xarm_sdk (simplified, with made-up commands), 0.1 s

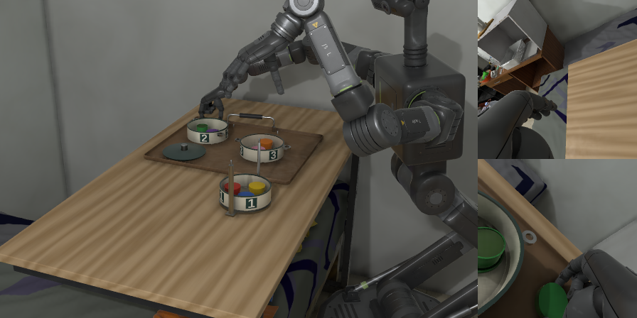R 587 -587 18, 0 0 -100, 95 -31 0, 28, tips 15 16 124, 15 75 125, 6 44 72, -10 40 64, -22 40 58. L 525 317 424, 0 0 -100, -100 0 0, 96, tips 15 12 123, 21 -106 124, 4 -106 125, -13 -107 122, -28 -104 102. Base. Camera 673 1602 832, -8 -91 -41, -100 9 1
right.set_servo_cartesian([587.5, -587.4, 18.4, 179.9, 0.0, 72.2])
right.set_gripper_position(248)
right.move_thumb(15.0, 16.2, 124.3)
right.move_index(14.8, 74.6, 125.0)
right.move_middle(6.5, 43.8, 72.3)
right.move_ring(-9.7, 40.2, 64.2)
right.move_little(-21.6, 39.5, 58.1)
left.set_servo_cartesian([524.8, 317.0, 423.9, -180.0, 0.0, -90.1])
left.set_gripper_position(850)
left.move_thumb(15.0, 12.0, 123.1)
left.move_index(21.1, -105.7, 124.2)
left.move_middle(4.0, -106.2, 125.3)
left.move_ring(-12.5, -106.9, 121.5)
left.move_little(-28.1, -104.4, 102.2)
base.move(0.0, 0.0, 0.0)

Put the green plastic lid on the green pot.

right.set_servo_cartesian([588.0, -585.4, 23.2, 180.0, 0.0, 72.2])
right.set_gripper_position(115)
right.move_thumb(16.0, 33.8, 121.4)
right.move_index(16.8, 58.8, 122.1)
right.move_middle(6.5, 43.8, 69.5)
right.move_ring(-9.7, 40.2, 61.3)
right.move_little(-20.4, 40.0, 55.9)
left.set_servo_cartesian([524.7, 316.9, 424.1, -179.9, -0.1, -90.1])
base.move(-0.1, 0.0, 0.0)
